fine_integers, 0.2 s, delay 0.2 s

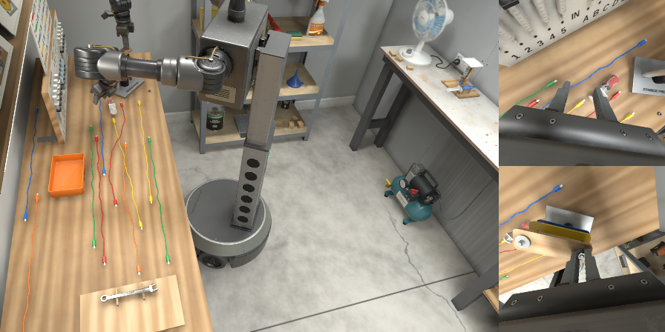R 616 -200 1062, 0 -1 -100, 29 -96 1, 12. L 600 118 973, 45 -12 -88, -26 -97 0, 43. Base. Camera -222 1304 2050, 7 -68 -73, -97 -22 12
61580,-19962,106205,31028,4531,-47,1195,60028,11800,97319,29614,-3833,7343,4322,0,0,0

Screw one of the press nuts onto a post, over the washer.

61502,-19949,106198,31175,3552,-44,2396,60003,11799,97327,29612,-3835,7358,4322,3,3,-4
